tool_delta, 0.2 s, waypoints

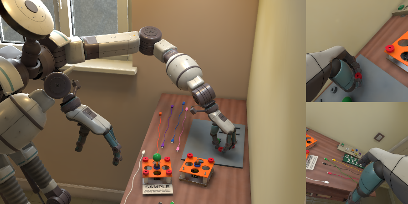R -170 741 1108, 0 100 0, 92 0 -40, 119, tips 21 -14 152, 30 130 154, 6 130 155. L 319 1012 1564, 0 100 0, -84 0 54, 15, tips 21 -37 153, 34 -74 155, 9 -71 154. Base. Camera 1059, 0 45 89, 100 -1 0

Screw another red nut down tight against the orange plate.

R500500500 L514498475500500494485t501492498i499506498m500502499 B500500500
